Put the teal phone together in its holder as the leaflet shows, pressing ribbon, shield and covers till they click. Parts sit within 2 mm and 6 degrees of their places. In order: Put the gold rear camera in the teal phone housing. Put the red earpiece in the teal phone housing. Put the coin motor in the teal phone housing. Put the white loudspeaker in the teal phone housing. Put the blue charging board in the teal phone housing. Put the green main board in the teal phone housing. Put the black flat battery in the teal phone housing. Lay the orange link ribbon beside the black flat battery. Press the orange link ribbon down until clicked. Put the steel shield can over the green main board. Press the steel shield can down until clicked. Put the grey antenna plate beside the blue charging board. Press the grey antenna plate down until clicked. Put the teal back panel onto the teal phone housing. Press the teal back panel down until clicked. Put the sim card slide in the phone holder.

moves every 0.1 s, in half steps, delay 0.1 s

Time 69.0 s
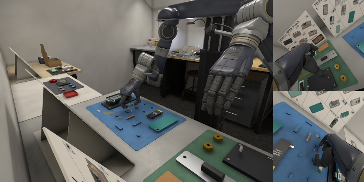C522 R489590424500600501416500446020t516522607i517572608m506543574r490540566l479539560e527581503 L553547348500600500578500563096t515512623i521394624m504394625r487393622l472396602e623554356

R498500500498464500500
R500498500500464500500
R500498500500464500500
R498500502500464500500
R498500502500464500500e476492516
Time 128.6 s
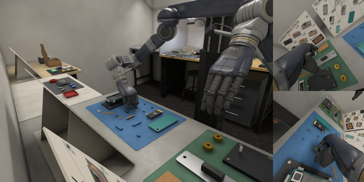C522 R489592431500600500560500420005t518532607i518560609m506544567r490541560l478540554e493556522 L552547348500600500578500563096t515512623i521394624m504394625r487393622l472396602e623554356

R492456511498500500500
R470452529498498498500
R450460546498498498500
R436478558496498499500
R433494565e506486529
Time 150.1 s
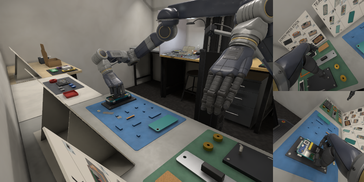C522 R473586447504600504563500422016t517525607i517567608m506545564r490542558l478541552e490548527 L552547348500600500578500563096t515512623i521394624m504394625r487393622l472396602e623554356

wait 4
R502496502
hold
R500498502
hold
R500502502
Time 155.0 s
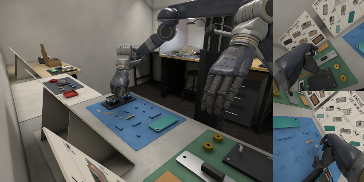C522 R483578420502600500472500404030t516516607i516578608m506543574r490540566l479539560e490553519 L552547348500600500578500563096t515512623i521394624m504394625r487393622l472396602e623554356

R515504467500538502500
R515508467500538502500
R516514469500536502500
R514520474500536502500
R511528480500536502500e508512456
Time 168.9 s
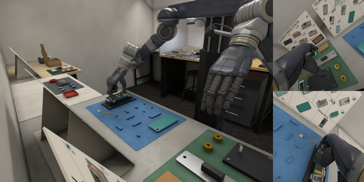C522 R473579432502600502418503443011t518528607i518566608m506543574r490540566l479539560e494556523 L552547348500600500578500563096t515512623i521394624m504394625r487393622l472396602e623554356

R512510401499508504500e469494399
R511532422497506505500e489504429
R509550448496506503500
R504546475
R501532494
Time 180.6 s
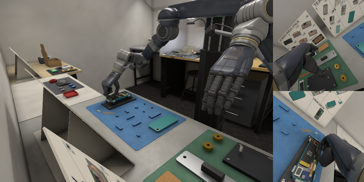C522 R463587449499600499422499437000t517539603i520552603m506544567r490541560l479540554e507557539 L553547348500600500578500563096t515512623i521394624m504394625r487393622l472396602e623554356

R503474504l501500501
R502468502i500502501m500500502r500500502l500500502
R502470502m500500502
R502474502m500500502r500500502l500500502
R500482502m500500502r500500502
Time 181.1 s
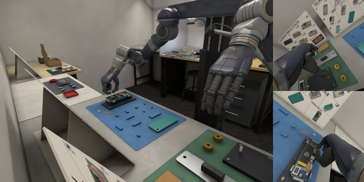C522 R463581449500600499422500437000t518536606i519557608m506543571r490541563l478539557e504555538 L552546348500600500578500563096t515512623i521394624m504394625r487393622l472396602e623554356

R500490500m500500502l501500501
R502496500l500500501
Rr500499501
hold
hold
R503500477500492500500t500492501i499509500
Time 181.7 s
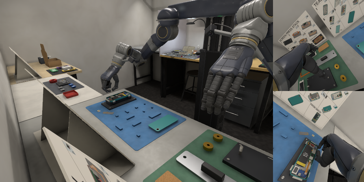C522 R463578449500600500422500437000t518536606i519558608m507543574r490540566l478539559e503554538 L552546348500600500578500563096t515512623i521394624m504394625r487393622l472396602e623554356

R503498451500484500500t499490501i498510500e461486471
R504498431500476500500e449480459
R504502420500472500500t500495500i499504500
R506510414500470500500
R506522416498468500500
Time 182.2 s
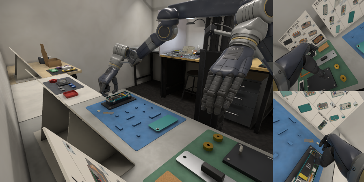C522 R463579435500600500434500425014t517526607i517568608m507543574r490540566l478539559e493550529 L552547348500600500578500563096t515512623i521394624m504394625r487393622l472396602e623554356

R505538439498472502500
R503548465498478502500
R502540488498488500500e503508495
R502526498
R500514502
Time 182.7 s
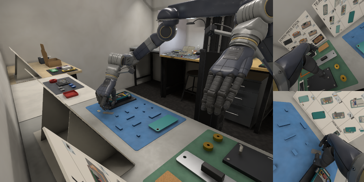C522 R464588421500600500452500412016t517525607i517569608m507543574r490540566l478539559e489551520 L552547348500600500578500563096t515512623i521394624m504394625r487393622l472396602e623554356

R502508502
hold
hold
hold
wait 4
R500514502
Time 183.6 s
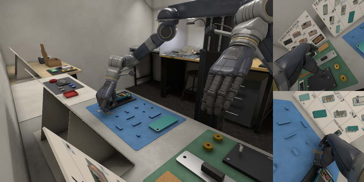C522 R464591421500600500452500412016t517525607i517569608m507543574r490540566l478539559e489552520 L552547348500600500578500563096t515512623i521394624m504394625r487393622l472396602e623554356

R500528500
R502526500
R502516502
R500508502
hold
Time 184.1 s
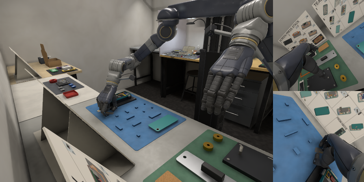C522 R464596420500600499452500412016t517525607i517568607m507543574r490540566l478539559e491554520 L552546348500600500578500563096t515512623i521394624m504394625r487393622l472396602e623554356

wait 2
Rt500505500i500495501
R500500502
hold
R503502504502498500500i501495500
Rt500501500i501495500
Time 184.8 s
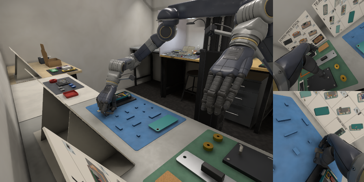C522 R463596420500600499452499412010t517529607i517565608m507543574r490540566l478539559e491554520 L552547348500600500578500563096t515512623i521394624m504394625r487393622l472396602e623554356

Rt500501500i501495500
Rt500503500i500499500
Rt500503500
Rt500504500
hold
R500500502t500503500
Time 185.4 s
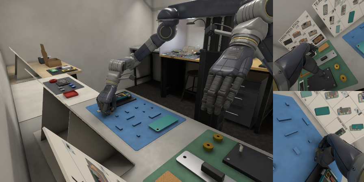C522 R464596421500600500452500412004t517534606i518562608m507543574r490540566l478539559e491554520 L552546348500600500578500563096t515512623i521394624m504394625r487393622l472396602e623554356

R500494502
R500488502t500502500
R502482502t500502500
R502482502t500497500
R502488502t500499499i500497499m500500499r500500499l501500499
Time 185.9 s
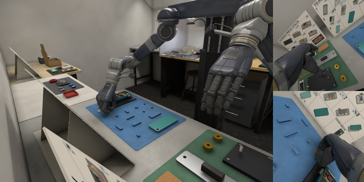C522 R464593421500600500452500412001t517537606i518562608m507543574r490540566l478539559e490553520 L552547348500600500578500563096t515512623i521394624m504394625r487393622l472396602e623554356

Rt501500500i500496500m500500501r500501500l501500500
Rt500503500i500495500r500501500
Ri500495500m500500501r500500501
Rt500503500i501495500
Ri501495500
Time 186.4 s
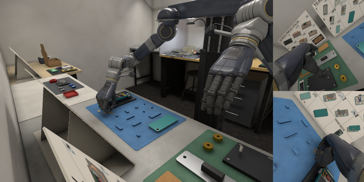C522 R464592421500600500452500412000t517537606i519556608m507543575r490540566l479539559e490553520 L552547348500600500578500563096t515512623i521394624m504394625r487393622l472396602e623554356

Ri501496500
R502498500498502500500t500491500i499511499
R502494502498504500500t500487501i498516499
R501492504498504502500t500487502
R501492504498506502500t500493501
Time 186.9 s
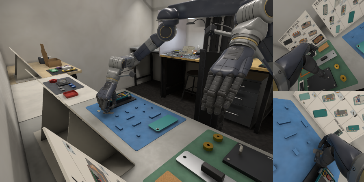C522 R464591421500600499451499413009t518529607i518565607m507543575r490540566l479539559e490553520 L552547348500600500578500563096t515512623i521394624m504394625r487393622l472396602e623554356

Rt499498499
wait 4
R502498502
hold
hold
R500514502
R500526502
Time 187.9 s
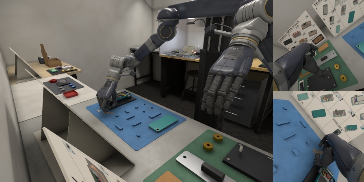C522 R464591421499600499449499414015t517526606i517569607m507543575r490540566l479539559e491554521 L552547348500600500578500563096t515512623i521394624m504394625r487393622l472396602e623554356

R502524502e506504501
R502516502
R500508502
hold
Ri500500501
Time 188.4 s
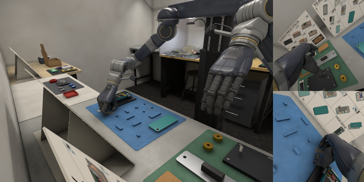C522 R464596421499600499449498414015t517526606i517568607m507543575r490540566l479539559e492555521 L552546348500600500578500563096t515512623i521394624m504394625r487393622l472396602e623554356

Rt501499501
Rt501504501i500497501
Ri500495500
Ri500495500
Rt500503500i500495500
Ri500495500
Rt500503500i500495500
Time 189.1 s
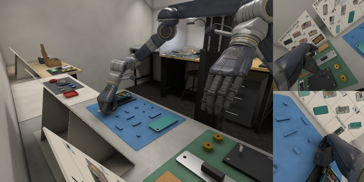C522 R464596421499600499449499414010t517528607i518563608m507543575r490540566l479539559e492555521 L552546348500600500578500563096t515512623i521394624m504394625r487393622l472396602e623554356

Rt500498500i501495500
Ri500495500
Ri500495500
Ri500495501
hold
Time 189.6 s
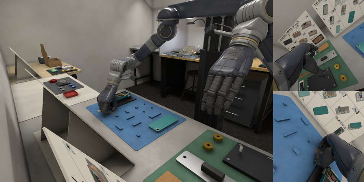C522 R464596421499600498449498414009t517527607i518558608m507543575r490540566l479539559e492555521 L552547348500600500578500563096t515512623i521394624m504394625r487393622l472396602e623554356

Ri500495500
Ri501494499
hold
Rt500503499i500498499m500500499r500500499
Rt501506498i501498499m500500497r500500497l500500498
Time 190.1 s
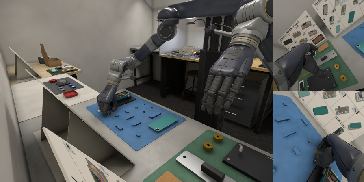C522 R464595421499600498449498414007t517526607i519554608m507543574r490540566l479539559e492555521 L552547348500600500578500563096t515512623i521394624m504394625r487393622l472396602e623554356

hold
Ri500498499m500500497r500500497l500500497
Rt500504499i500498500m500500497r500500497
Ri500498500m500500497r500500497l501500498
Rm500500497r500500497l501501498
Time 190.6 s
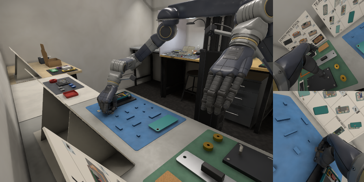C522 R464596421499600499449498414001t518531606i520551606m507543571r490540563l479540557e493555521 L552546348500600500578500563096t515512623i521394624m504394625r487393622l472396602e623554356

Rt500503499i500498500m500500497r500500497l500501498
Rt500503499i500498500m500500497l500500498
Rt500503499i500498500r500501498l500501498
Rt500503499i500498500m500501498
R502500500i500498500m500501499r499502499
R502494500m500501500r499501500l500500501
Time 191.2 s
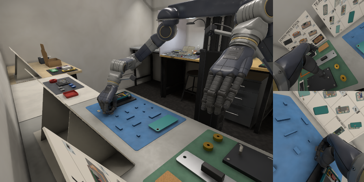C522 R464596421499600499449498414000t518535606i520548606m507544565r490541558l479541553e492555521 L552546348500600500578500563096t515512623i521394624m504394625r487393622l472396602e623554356

R502486500t500503499m500500501r500501501
R500480500i500501500m500500502l500499501
R500480502r500500501
R502488502i500501500
Rl501500501
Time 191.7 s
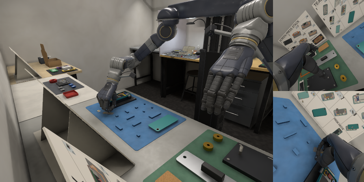C522 R464592421499600499449498414000t518536606i520549606m507544567r490542559l478540554e491554521 L552547348500600500578500563096t515512623i521394624m504394625r487393622l472396602e623554356

Rm500500501r500500501
hold
R502496500500498500500t500500499i499502501m500499502r500500501l500500501
R503494495500492500500t500496501i499510501m499499503r500500502l501499502
R503494495500486500500t500492502i498516501m499500505r500501503l501498503
R504494497502482500500t500490501i498515500m499500505r500501503l500498503
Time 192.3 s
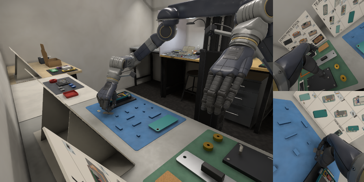C522 R464591420499600499453499412000t518535606i519555607m506543570r490542561l479540556e491553520 L552546348500600500578500563096t515512623i521394624m504394625r487393622l472396602e623554356

R504494497502482500500m500500502r500500502l500500502
R504496497500484498500i499504500m500500502l500500502
R502498500500488500500t500499500r500499501
R500498500r500499501l500500501
hold
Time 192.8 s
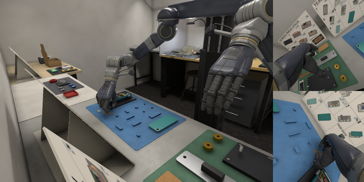C522 R465591420500600500465500406014t518526606i517567607m506543574r490542564l479539559e488550520 L552547348500600500578500563096t515512623i521394624m504394625r487393622l472396602e623554356

Rr500499501
hold
Rr500499501
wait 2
R503514504
R505528503
R502526502
R502516502
